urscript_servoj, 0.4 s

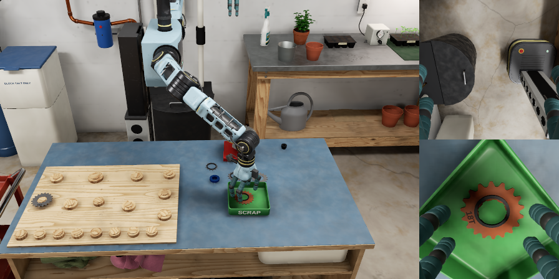R joints -54 108 12 58 125 -61 -76, 389 -654 44, 0 0 -100, 69 72 0, 72, tips 18 -43 131, 19 45 131, -19 43 131, -19 -43 131. L joints 5 134 6 92 134 -98 96, 383 421 398, 0 0 -100, 0 -100 0, 112, tips 19 66 131, 19 -66 131, -19 -66 131, -19 66 131. Torso joints 755. Base. Camera 262 -1739 1031, 0 82 -57, 100 0 0
servoj([-0.9383, 1.8896, 0.2108, 1.0168, 2.1894, -1.0722, -1.3327]) # right
rq_move(90) # right
set_thumb([0.018, -0.043, 0.131]) # right
set_index([0.019, 0.045, 0.131]) # right
set_middle([-0.019, 0.043, 0.131]) # right
set_ring([-0.019, -0.043, 0.131]) # right
servoj([0.0853, 2.3306, 0.1134, 1.6038, 2.3455, -1.7153, 1.6755]) # left
rq_move(0) # left
set_thumb([0.019, 0.066, 0.131]) # left
set_index([0.019, -0.066, 0.131]) # left
set_middle([-0.019, -0.066, 0.131]) # left
set_ring([-0.019, 0.066, 0.131]) # left
set_torso([0.755])
set_base([0.000, 0.000, 0.0000])

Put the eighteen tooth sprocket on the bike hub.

servoj([-0.1020, 1.8945, -0.4985, 1.2150, 2.1232, -1.1625, -1.1870]) # right
rq_move(94) # right
set_thumb([0.018, -0.044, 0.131]) # right
set_index([0.019, 0.044, 0.131]) # right
set_middle([-0.019, 0.044, 0.131]) # right
servoj([0.0839, 2.3314, 0.1149, 1.6017, 2.3461, -1.7164, 1.6750]) # left
